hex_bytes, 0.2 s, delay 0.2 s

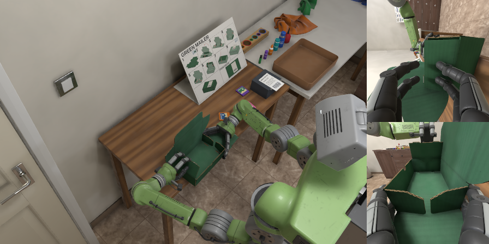R 136 1371 922, -64 23 -73, -75 0 66, 126, tips 19 -84 142, 18 81 144, -18 77 145, -18 -77 145. L 8 1279 779, 63 29 72, -19 96 -22, 33, tips 18 24 146, 18 -25 146, -18 -25 147, -18 24 146. Base. Camera 2182, 0 79 61, 100 0 0

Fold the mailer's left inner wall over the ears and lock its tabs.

8008008008008008000008008008008008008008008008008008008007FC8F177384C7FE80FB897FE81780380080080080080080080080280C800800800
